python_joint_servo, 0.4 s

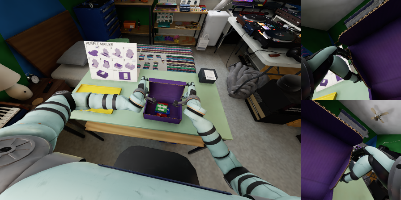R joints 16 18 -31 116 -7 -73 85, 511 -120 179, 60 15 -79, 79 -27 55, 64, tips 12 1 104, 18 78 105, 4 77 105. L joints 50 45 -73 117 13 -97 140, 511 111 179, 60 -16 -78, -79 -26 -55, 64, tips 13 -1 104, 18 -78 105, 3 -78 105. Torso joints 321. Base. Head 10 52. Camera 94 14 640, 56 11 -82, 17 -98 -1
right.servo_j([0.279, 0.309, -0.534, 2.029, -0.122, -1.281, 1.484])
right.gripper.move(0.064)
right.move_thumb(0.012, 0.001, 0.104)
right.move_index(0.018, 0.078, 0.105)
right.move_middle(0.004, 0.077, 0.105)
left.servo_j([0.875, 0.786, -1.266, 2.041, 0.227, -1.699, 2.437])
left.gripper.move(0.064)
left.move_thumb(0.013, -0.001, 0.104)
left.move_index(0.018, -0.078, 0.105)
left.move_middle(0.003, -0.078, 0.105)
torso.move(0.321)
base.move(0.000, 0.000, 0.000)
head.move(0.176, 0.906)

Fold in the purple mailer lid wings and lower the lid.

right.servo_j([0.350, 0.531, -0.534, 2.022, 0.238, -1.041, 1.335])
right.gripper.move(0.065)
right.move_thumb(0.014, 0.000, 0.104)
right.move_middle(0.004, 0.078, 0.105)
left.servo_j([0.990, 0.957, -1.377, 2.036, 0.110, -1.178, 2.351])
left.move_thumb(0.015, -0.001, 0.105)
left.move_index(0.018, -0.077, 0.105)
left.move_middle(0.003, -0.077, 0.105)
